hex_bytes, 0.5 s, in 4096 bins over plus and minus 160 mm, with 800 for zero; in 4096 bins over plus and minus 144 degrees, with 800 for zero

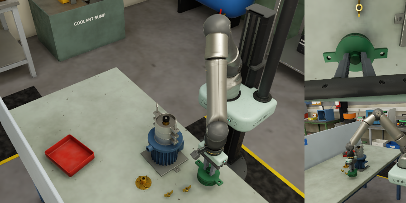R 229 1039 772, 0 100 0, -60 0 80, 23. Base. Camera 1117, 0 66 75, 100 -1 0

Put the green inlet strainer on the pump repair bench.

7FF80893B800800800FF5800800800
